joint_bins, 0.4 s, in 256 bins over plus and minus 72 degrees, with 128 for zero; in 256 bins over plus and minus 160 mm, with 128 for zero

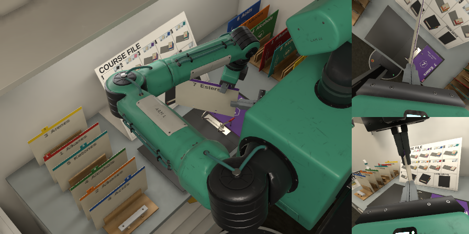R joints 45 62 -119 129 -76 -66 -62, 379 -179 1032, 88 47 -9, 48 -88 0, 0. L joints 78 -6 -95 98 70 -95 -47, 417 -159 1091, 16 9 -98, 48 -88 0, 0. Torso joints 835. Base. Camera -86 574 2086, 42 -43 -79, -72 -70 0

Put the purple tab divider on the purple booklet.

128 128 128 128 128 128 128 0 128 128 128 128 128 128 128 70 128 128 128 128
